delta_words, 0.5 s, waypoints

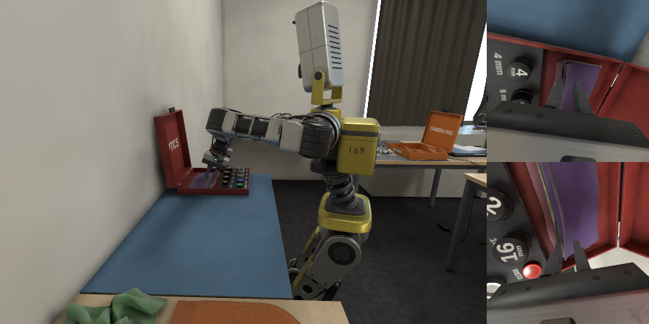R -146 415 1312, -33 94 1, -94 -33 3, 22. L -153 414 1133, -33 94 1, -94 -33 4, 22. Base. Camera 466, 0 28 96, 100 0 0

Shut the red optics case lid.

R right 11 up 75 tipright 8 L right 11 up 75 near 3 tipright 8 B500500500
